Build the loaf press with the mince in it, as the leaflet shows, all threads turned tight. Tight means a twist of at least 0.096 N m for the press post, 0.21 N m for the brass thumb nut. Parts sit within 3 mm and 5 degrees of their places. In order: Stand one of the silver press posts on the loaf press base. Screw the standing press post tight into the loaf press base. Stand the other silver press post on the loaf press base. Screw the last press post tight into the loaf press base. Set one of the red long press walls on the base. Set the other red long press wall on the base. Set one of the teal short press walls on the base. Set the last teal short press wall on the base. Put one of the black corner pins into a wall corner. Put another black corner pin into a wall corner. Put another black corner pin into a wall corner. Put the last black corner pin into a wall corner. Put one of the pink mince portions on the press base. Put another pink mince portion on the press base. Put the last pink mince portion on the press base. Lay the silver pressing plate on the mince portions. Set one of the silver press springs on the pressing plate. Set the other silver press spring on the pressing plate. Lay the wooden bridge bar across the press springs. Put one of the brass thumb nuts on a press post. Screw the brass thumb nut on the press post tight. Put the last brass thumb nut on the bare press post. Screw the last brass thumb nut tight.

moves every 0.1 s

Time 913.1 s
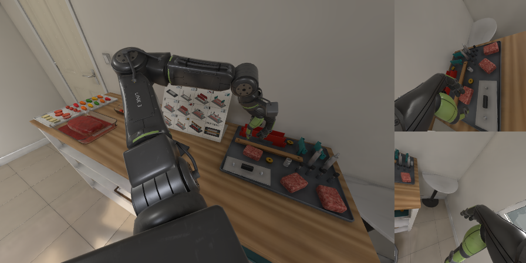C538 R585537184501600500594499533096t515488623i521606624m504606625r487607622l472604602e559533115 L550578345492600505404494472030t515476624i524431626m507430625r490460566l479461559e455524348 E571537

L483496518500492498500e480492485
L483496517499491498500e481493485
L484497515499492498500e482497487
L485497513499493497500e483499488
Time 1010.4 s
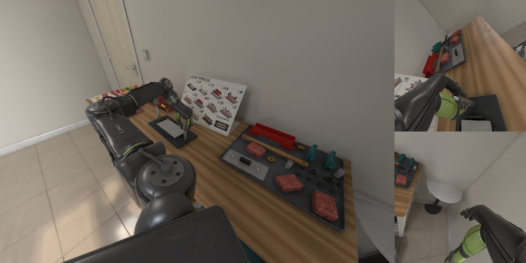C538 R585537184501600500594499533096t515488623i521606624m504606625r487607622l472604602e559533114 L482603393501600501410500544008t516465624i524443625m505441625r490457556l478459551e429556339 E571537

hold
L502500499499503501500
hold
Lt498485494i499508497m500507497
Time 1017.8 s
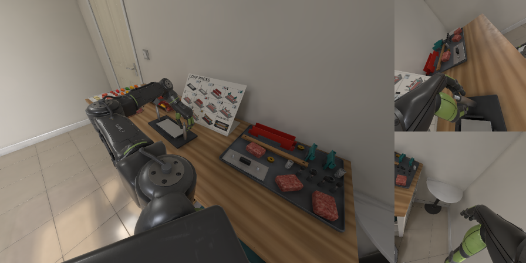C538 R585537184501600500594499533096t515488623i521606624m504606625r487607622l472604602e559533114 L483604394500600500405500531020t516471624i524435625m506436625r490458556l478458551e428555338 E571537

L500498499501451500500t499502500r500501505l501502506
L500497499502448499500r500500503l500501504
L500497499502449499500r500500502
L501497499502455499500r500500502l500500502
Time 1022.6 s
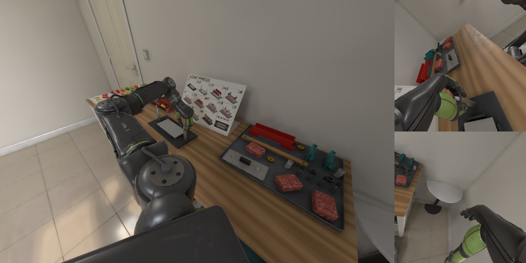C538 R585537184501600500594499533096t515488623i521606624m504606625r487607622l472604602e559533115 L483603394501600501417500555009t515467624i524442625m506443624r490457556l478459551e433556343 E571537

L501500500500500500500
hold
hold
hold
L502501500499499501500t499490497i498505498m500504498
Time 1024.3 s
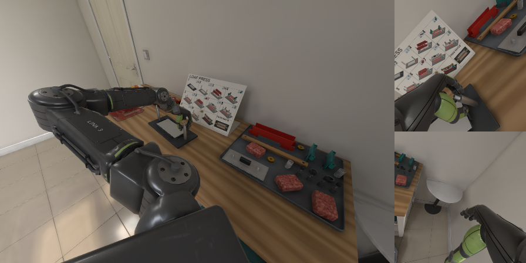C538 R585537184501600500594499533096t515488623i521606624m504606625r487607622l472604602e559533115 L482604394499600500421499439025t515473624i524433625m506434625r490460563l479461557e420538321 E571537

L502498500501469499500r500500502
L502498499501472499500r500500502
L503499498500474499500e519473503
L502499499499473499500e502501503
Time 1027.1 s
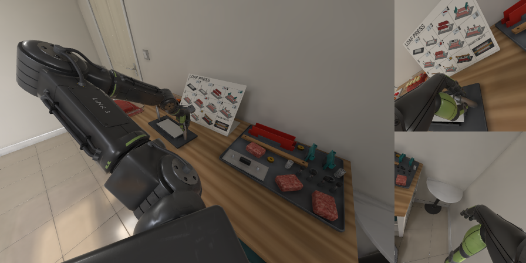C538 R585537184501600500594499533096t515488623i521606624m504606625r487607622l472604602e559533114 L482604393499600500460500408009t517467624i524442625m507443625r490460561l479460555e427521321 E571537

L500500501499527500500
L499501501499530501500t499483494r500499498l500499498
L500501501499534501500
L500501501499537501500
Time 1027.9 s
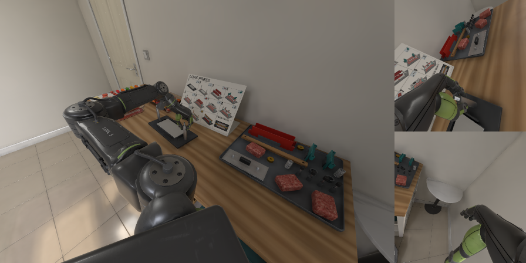C538 R585537184501600500594499533096t515488623i521606624m504606625r487607622l472604602e559533115 L483604394501600501400501506009t517467624i524442625m506443625r490459557l478459551e424554333 E571537

L501502500499546501500
L501502500499537501500
L501502500499521502500
hold
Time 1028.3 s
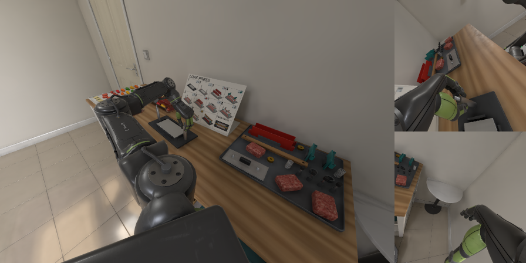C538 R585537184501600500594499533096t515488623i521606624m504606625r487607622l472604602e559533115 L483604394501600501417501555009t516467624i524443625m506444625r490458556l478458551e433556343 E571537

hold
L502502500t498487496i499506498m500506498r500499499
L503502500500498501500t499496499i500502499m500502499r500499500
L503502500500496501500t500501500i500499500m500499500r500501500
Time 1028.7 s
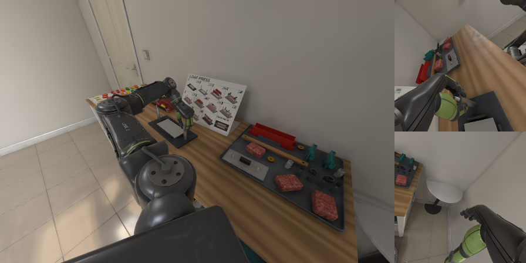C538 R585537184501600500594499533096t515488623i521606624m504606625r487607622l472604602e559533115 L483604394501600501417500556009t516468624i524443625m506444625r490457556l478458551e434556344 E571537

L503502501500493501500t500503500i500496500m500496500r500501500
L502501501499484501500t500504500i500495500m500494500
L501499501500471500500t499506500i500491500m500491501r500500503l500500503
L499498500501458500500i500493500r500501504l500501503
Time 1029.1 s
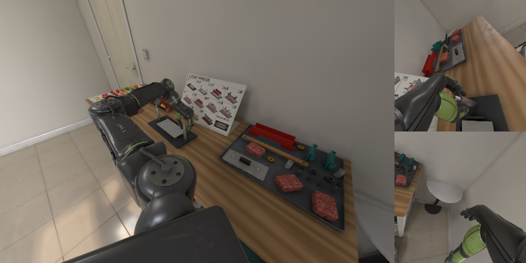C538 R585537184501600500594499533096t515488623i521606624m504606625r487607622l472604602e559533114 L483604394500600500406500533021t516473624i524437625m506438625r490458557l478459552e429556339 E571537

L498498499501449500500t499500500i500496500m500496500r500501508l501503504
L498498499501446499500l501502505
L499498500502448499500l500500503
L500497501502454499500r500500502l500500503
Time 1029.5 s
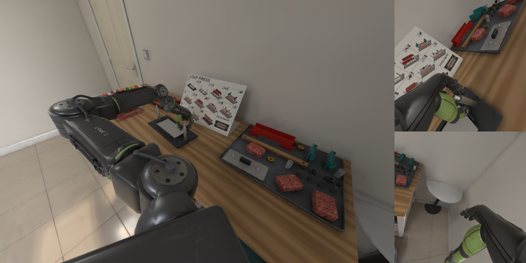C538 R585537184501600500594499533096t515488623i521606624m504606625r487607622l472604602e559533115 L482605394499600500409499458025t515474624i524433625m506434625r490459565l479461557e419547325 E571537

L501497500501461499500
L501498500501466499500
L501498500501471500500r500500501l500500501
L502498499500478499500
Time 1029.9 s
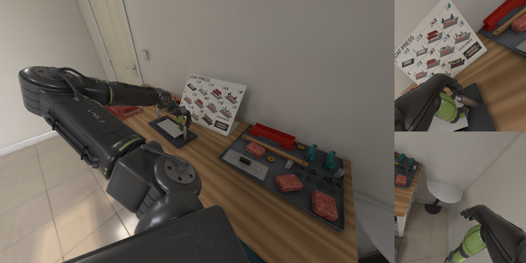C538 R585537184501600500594499533096t515488623i521606624m504606625r487607622l472604602e559533115 L482604394499600500442500418025t515473624i524433625m506434625r490460566l479461559e424527321 E571537

L503498499500488499500
hold
hold
L500500500
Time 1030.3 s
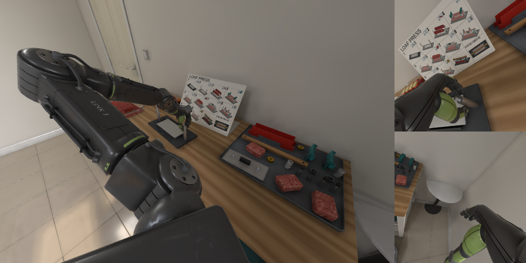C538 R585537184501600500594499533096t515488623i521606624m504606625r487607622l472604602e559533115 L482604394500600500451500413025t515473624i524433625m506434625r490460566l478461560e426522321 E571537

hold
Lt500495500i500505500m500504500
L501499500500501500500
L501498500t500495500i500505500m500504500
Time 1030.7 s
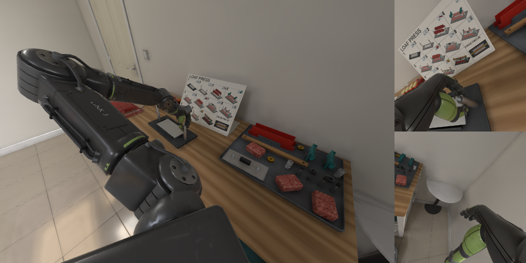C538 R585537184501600500594499533096t515488623i521606624m504606625r487607622l472604602e559533115 L482604394500600500451500413021t515471625i524435625m506435625r490460566l478461560e426523321 E571537

L501499500500501500500t499500500i500505500m500504500
Li500505500m500504500
L502499500i500505500m500504500
Li499500500m500505500
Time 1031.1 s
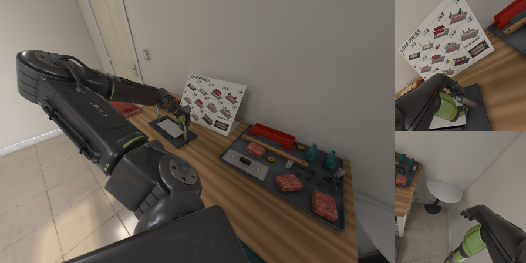C538 R585537184501600500594499533096t515488623i521606624m504606625r487607622l472604602e559533115 L482604394500600500450500414015t515471625i524441626m506441625r490460566l478461560e426523321 E571537

hold
Lm500505500
Lt501500500m500505500
Lt501498500i500501500m500503500
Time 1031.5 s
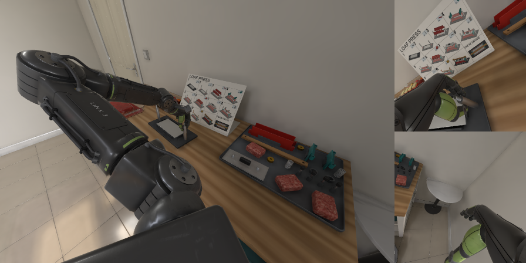C538 R585537184501600500594499533096t515488623i521606624m504606625r487607622l472604602e559533115 L482604394500600500450500413013t514471625i523440626m506445625r490460566l478461560e426523321 E571537

L501499500500502500500t501488497i500505498m500503497r500500498l501500499
L501500500500509500500t502482495i499508497m500505496r500500497l501500497
L501500500500516501500t502481494i499509497m499507496
L502499500500523501500t502479492i498510496m499508496r500500497l501500497
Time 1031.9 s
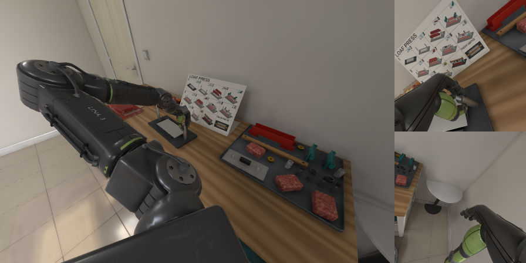C538 R585537184501600500594499533096t515488623i521606624m504606625r487607622l472604602e559533115 L482604394500600500439500420008t515467624i524441625m506448624r490460564l479461557e423528321 E571537

L503500500499528501500t502477491i498513495m499508496r500500497l501500497
L503500500499531500500i497514495m500505497
L504500500499532500500t503474490i497515494m500506497r500500497l500500498
L504501500500533501500t504472488i496517493m500506497l500500498
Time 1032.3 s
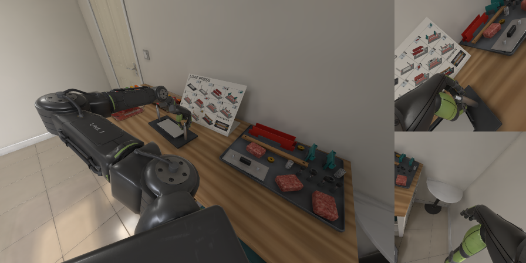C538 R585537184501600500594499533096t515488623i521606624m504606625r487607622l472604602e559533115 L483604394500600500411500454005t515466624i524441625m506451622r491460561l480461554e419546324 E571537

L504501499500533501500t504469485i496519492m500507496r500500497
L504501498499533501500t504468485m500505497l500499498
L504501498499533501500r499499498
L504501497499533501500i497520491
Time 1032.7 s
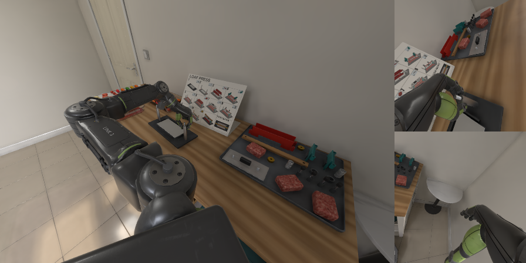C538 R585537184501600500594499533096t515488623i521606624m504606625r487607622l472604602e559533114 L483604394501600501400501501004t515466624i523441625m506452622r490460558l479460552e424554332 E571537

L504501497499533501500
L504501496499533502500m499504498r500499499l500499499
L504501496500533502500
L503501496499533502500
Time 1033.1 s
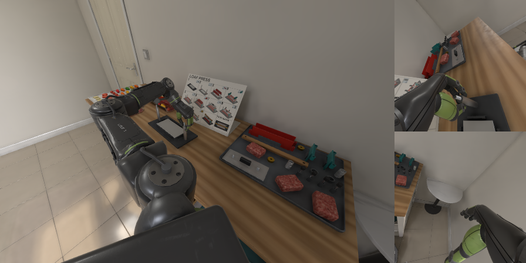C538 R585537184501600500594499533096t515488623i521606624m504606625r487607622l472604602e559533114 L484604394501600501412501548003t512465623i526443624m506452622r490459557l478459551e433556342 E571537

L503500496499533501500t509469485i494517492r500498499l500499500
L503500496499533501500
L502500496499530501500
L502500496500519502500
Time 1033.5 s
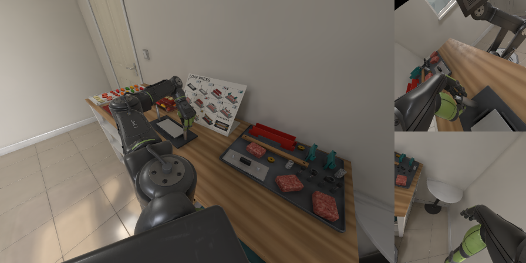C538 R585537184501600500594499533096t515488623i521606624m504606625r487607622l472604602e559534114 L484604393502600500444501583002t512465623i527443624m506452622r490457556l478458551e442556349 E571537

L502500496500507502500t510468485i493518492
hold
Li495519491m500502499
Lt507476490i501515494
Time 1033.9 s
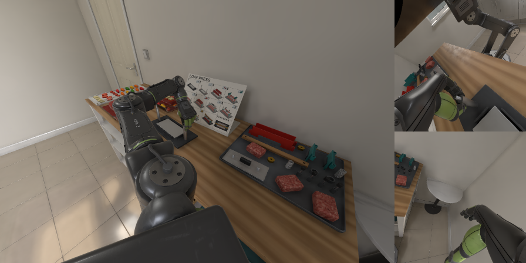C538 R585537184501600500594499533096t515488623i521606624m504606625r487607622l472604602e559534114 L484604393501600500449500586004t513466624i520441625m505454622r490457556l478458551e443556349 E571537

L501501498500499501500t501493498i501506498m500499500
L499501498500498501500t499501500i500499500m500498500
L499501499500496501500t499503500i499496500m500496500
L499502499500492501500t500504500i500494500m500493501
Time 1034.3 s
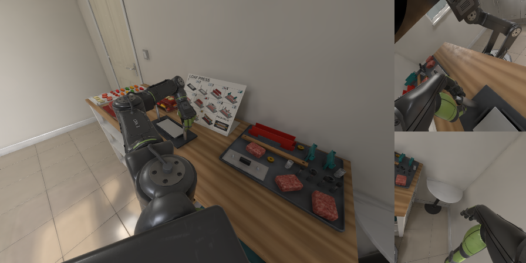C538 R585537184501600500594499533096t515488623i521606624m504606625r487607622l472604602e559534114 L484604393501600501448500585007t512469624i522441625m506453621r490457556l478458551e443556350 E571537

L499501500500482501500t502507500i501490500m500484502r500501502l500501501
L499500501500470501500t503506500i501495500m500480503r500502506l501502505
L499499501501457500500t503502500i501498500m501486502r500502504l500502504
L499499500501449500500t501499500m501495501r500501506l501501506
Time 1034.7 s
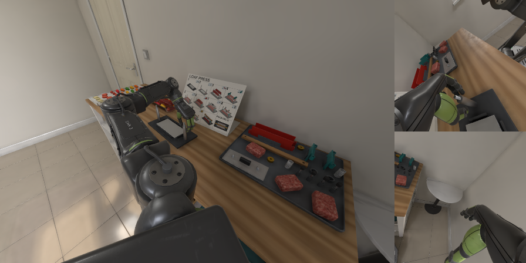C538 R585537184501600500594499533096t515488623i521606624m504606625r487607622l472604602e559533114 L483604394500600500417500556028t515475624i523433625m506432624r490459560l478460555e434556343 E571537

L499499500501446500500m500501501r500501505l500501504
L499499500502445500500l501501504
L499498500502445500500l500500502
L499498500502447499500r500500501
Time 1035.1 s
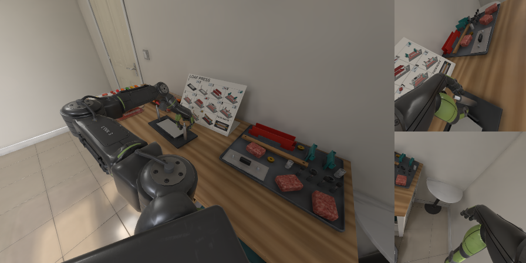C538 R585537184501600500594499533096t515488623i521606624m504606625r487607622l472604602e559533115 L483604394499600500402499478026t515474624i523433625m506433625r490460565l479461559e421550328 E571537

L500497500502453499500t500499500
L501497500502460499500
L501498499501465499500
L501498499501470499500
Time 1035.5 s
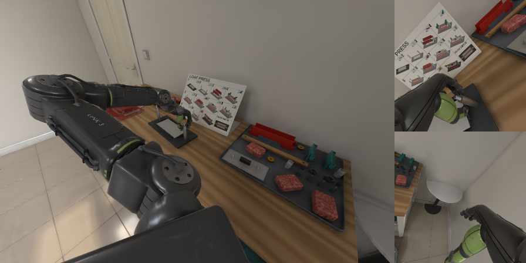C538 R585537184501600500594499533096t515488623i521606624m504606625r487607622l472604602e559533115 L482604394499600500434500425025t515473624i523433625m506433625r490460566l478461560e422531321 E571537

L502498499501474500500
L503499499500475499500e522469503
L502500499499474499500e505495503
L500499500500473499500e494513504
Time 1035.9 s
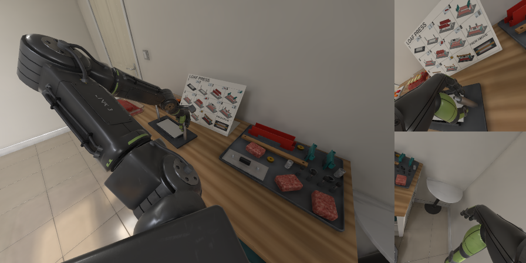C538 R585537184501600500594499533096t515488623i521606624m504606625r487607622l472604602e559533115 L482605394499600499467499406025t515473624i523433625m506433625r490460566l478461560e429518322 E571537

L500499500501467499500
L500499500501458500500
L502499500501455500500
L502499500501459500500
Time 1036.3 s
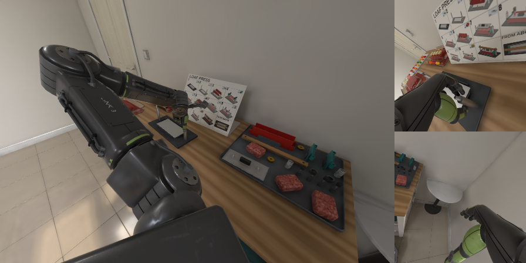C538 R585537184501600500594499533096t515488623i521606624m504606625r487607622l472604602e559533115 L482604394500600500523500403025t515473624i523433625m506433625r490460566l478461560e432522328 E571537

L502499499500469500500
L501499499500484500500
hold
hold
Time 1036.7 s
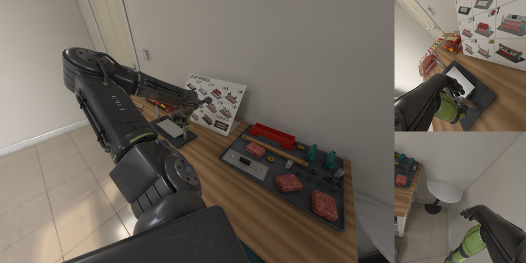C538 R585537184501600500594499533096t515488623i521606624m504606625r487607622l472604602e559533114 L482604393500600500550500413025t515473624i523433625m506433625r490460566l478461560e436523333 E571537

hold
L500500500500501500500t500497500i501504500m500505500
L500499501500502500500
Lt500497500i500504500m500505500
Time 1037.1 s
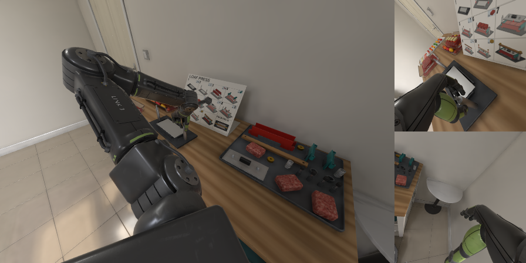C538 R585537184501600500594499533096t515488623i521606624m504606625r487607622l472604602e559533115 L481604393500600500549500413021t515472624i524435625m506436625r490460566l478461560e436523333 E571537

Lt500499500i500504500m500505500
Lt500501500i500504500m500505500
Li500504500m500505500
Li500504500m500505500
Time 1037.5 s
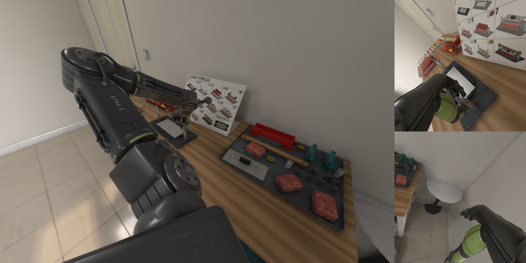C538 R585537184501600500594499533096t515488623i521606624m504606625r487607622l472604602e559533115 L481604394500600500548500412015t515472624i524441625m506443625r490460566l478461560e435523333 E571537

Li500504500m501505500
Li500505500m501505500
Lt500499500i499500500m500501499
L502500499499501500500t501487497i498505498m499505497r500500499l501500499
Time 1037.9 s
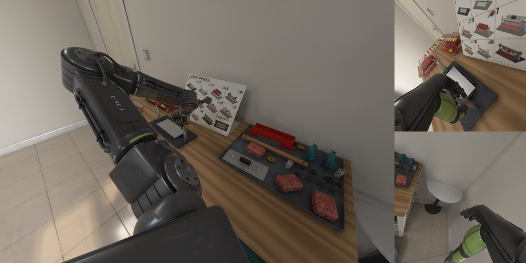C538 R585537184501600500594499533096t515488623i521606624m504606625r487607622l472604602e559533115 L481604394500600500548500412013t515473624i524444626m507446626r490460566l478461560e435523333 E571537

L502500499499508500500t502475492i497510495m499510493r500500497l501500497
L501499499500516500500t504467486i497516492m499516490
L501499500500524500500t503472489i498514494m499514492r500500497l501500497
L501499500500528501500t502477492i498512495m499511494r500500497l500500498
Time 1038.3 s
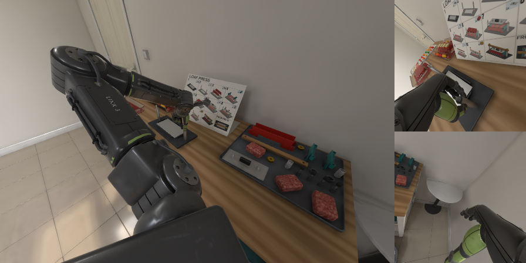C538 R585537184501600500594499533096t515488623i521606624m504606625r487607622l472604602e559533115 L481604393500600499528499404005t515468623i524444625m504451622r490460563l479461557e432522329 E571537

L501498501500530501500i497514494m502504498l500500498
L502499501500531500500m502500501r500500497l500500498
L502499501499533500500t500479492m501500501l500499498e490500486
L503499501499533500500t499477491i496516493r500499497l500499498
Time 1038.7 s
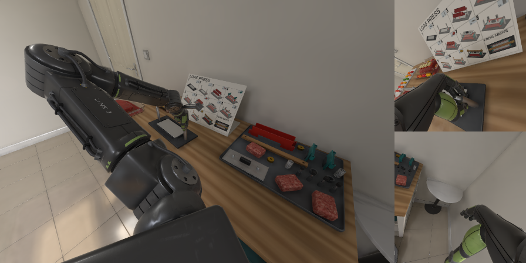C538 R585537184501600500594499533096t515488623i521606624m504606625r487607622l472604602e559533115 L482604394499600499482499402005t518468624i525442625m505454622r491460559l479460554e428521323 E571537

L503499501500531500500t498474489i496519492m500501499l500499498
L503499501501529501500t498470486i495521490m500502498l500499498e483524496
L503500501501523501500m500501499r499499499
L503499501500517500500t497468486i491521491m500503500r499499499l500499499
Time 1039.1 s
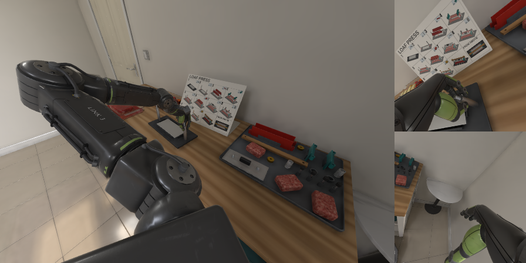C538 R585537184501600500594499533096t515488623i521606624m504606625r487607622l472604602e559533115 L482604394499600500444500417000t519466623i530446624m505455621r490459557l478459552e423528321 E571537

L503499502500513500500t500469486i490515494m499509495
L502500501500498500500
Li494521491r500499499
Li496523490m499507495
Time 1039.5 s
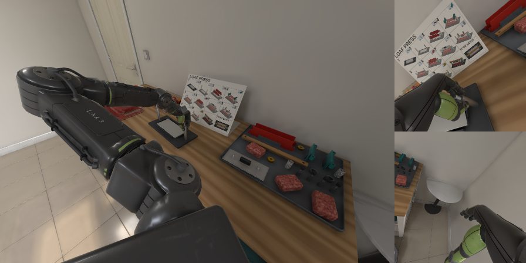C538 R585537184501600500594499533096t515488623i521606624m504606625r487607622l472604602e559533115 L482604394500600501441501419002t521466623i526441626m506457621r490458556l478458551e422530320 E571537

hold
Lt498469485i492519492m499506496
L502500500500501501500i498524490r500499500
L502500500500507501500
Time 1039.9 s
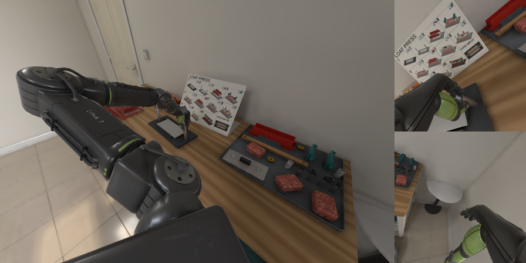C538 R585537184501600500594499533096t515488623i521606624m504606625r487607622l472604602e559533115 L482604394500600501441500420002t521466623i521440627m506457621r490457556l478458551e422530320 E571537

L502501500500513501500t497469486
L502501500500510501500t496469486i499526489m499505497
L501500500499504501500
Lt494469485i498525489
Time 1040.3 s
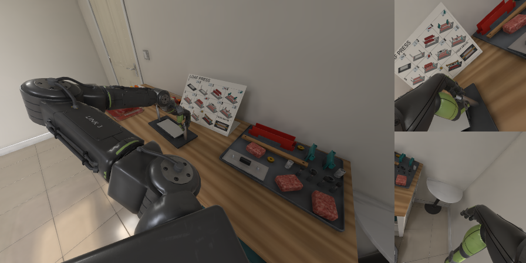C538 R585537184501600500594499533096t515488623i521606624m504606625r487607622l472604602e559533115 L482604394500600501431500428002t523466623i524440627m506457621r490457556l478458551e420535320 E571537

Lt492469485i496522491
Lt495475490i495517494m499504498
L503501499t497490497i496506498m499501499
L504501500500498500500t501501500i497498500m500499500
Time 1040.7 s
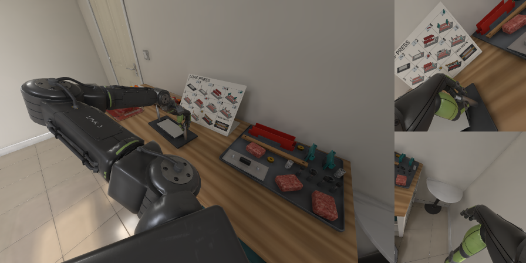C538 R585537184501600500594499533096t515488623i521606624m504606625r487607622l472604602e559533115 L482604394500600500431500428001t522466623i527441627m505458621r490457556l478458551e420535321 E571537

L503501501500496500500t501503500i500496500m502497500
L503501501500495500500t501505500i500494500m501495500
L503500500500490501500t496510500i499489499m502481502r500500503l500500502
L503498498500484501500t493510500i498493499m503475504r500502506l500501503
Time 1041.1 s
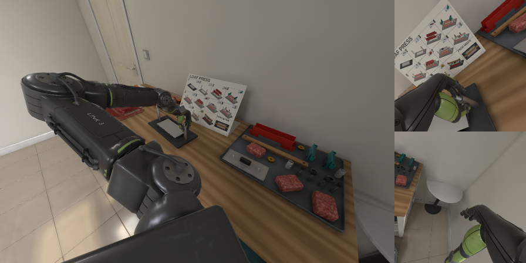C538 R585537184501600500594499533096t515488623i521606624m504606625r487607622l472604602e560533114 L482605394500600500438500422014t522472624i526435626m506452620r490457557l478458551e422531321 E571537

L502498498500478500500t493506500i498498499m501474504r500501504
L501498498500474500500t496498501m499488503r500502505l501502505e517472502
L501499498500470500500t498495501i499502500m498499502r500501504l500501503e507493504
L500499499501466499500m499504501r500502503l500500503
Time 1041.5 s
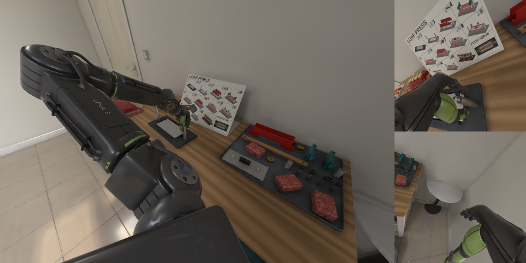C538 R585537184501600500594499533096t515488623i521606624m504606625r487607622l472604602e559533115 L482605394499600499471498404030t516476625i524433625m507429625r490459563l478460557e427522322 E571537

L501499501501461499500r500500502l500500502
L501499500501458500500r500500502
L501499500501463500500
L502499500501470500500l501500501
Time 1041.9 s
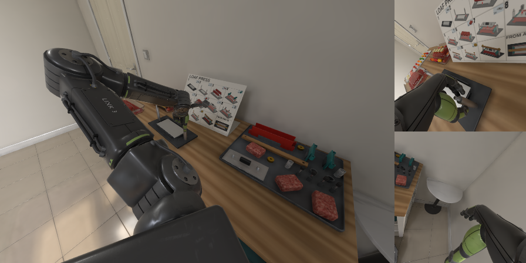C538 R585537184501600500594499533096t515488623i521606624m504606625r487607622l472604602e559533115 L482604394500600500527500404025t515474625i524433626m507433625r490460566l478460559e432523329 E571537

L501500499500482500500
L501500499500493500500l501501501
hold
hold
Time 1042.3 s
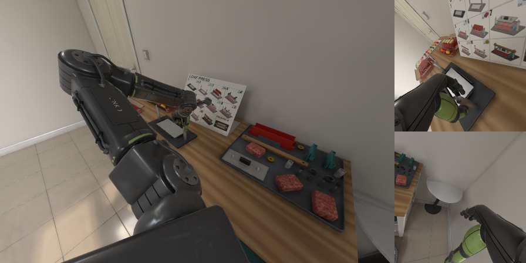C538 R585537184501600500594499533096t515488623i521606624m504606625r487607622l472604602e559533115 L482604393500600500543500410025t515474625i524433626m507433625r490460566l479461560e434524332 E571537

L501498500500501500500t500494500i500505500m500505500
L501497500500502500500
Lt500494500i500506500m500505500
Lt500499499i500506500m500505500
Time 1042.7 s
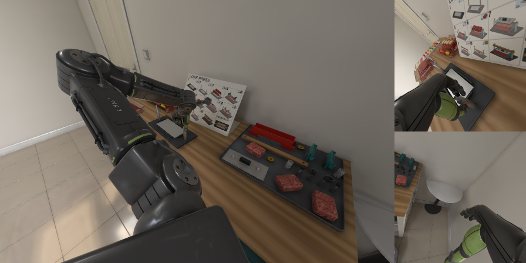C538 R585537184501600500594499533096t515488623i521606624m504606625r487607622l472604602e559533115 L482604393500600500541500409017t515470625i524438626m507438625r490460566l479461560e434524332 E571537

Li500506500m500505500
Li500506500m500505500
Li500501500m500505500
Lm500505500
Lt500493498i499506498m500503498
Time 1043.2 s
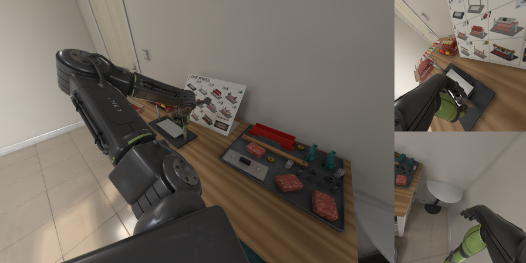C538 R585537184501600500594499533096t515488623i521606624m504606625r487607622l472604602e559533115 L482604393500600500541500409013t515471624i524442626m507443626r490460566l479461560e434524332 E571537

L501499499t502480494i498512496m499507496r500500497l500500498
Lt502474490i497515494m499511493
Lt503475491r500500497l501500497
Li496514494r500500497
L501498499r500500497l501499497
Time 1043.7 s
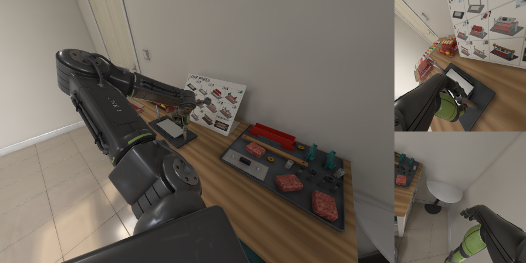C538 R585537184501600500594499533096t515488623i521606624m504606625r487607622l472604602e559533115 L482604393500600500541500409009t515468624i524444626m507445625r490460563l479461557e434524332 E571537

Lr500500497
Lr500500497l500500498
Lr500500497l500500498
hold
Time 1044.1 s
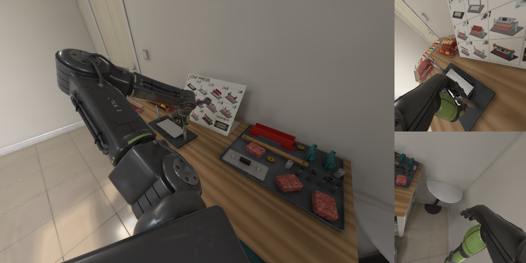C538 R585537184501600500594499533096t515488623i521606624m504606625r487607622l472604602e559533114 L482604393500600500541500409009t515468624i524444626m507444625r491460559l479461553e434524331 E571537

L501498499499505500500e495502497
L501498499499512500500r499499498l500499498
L501498499500520500500t503474490i497516494m498512494
L501498499500526500500t502476491i497515494m499510495
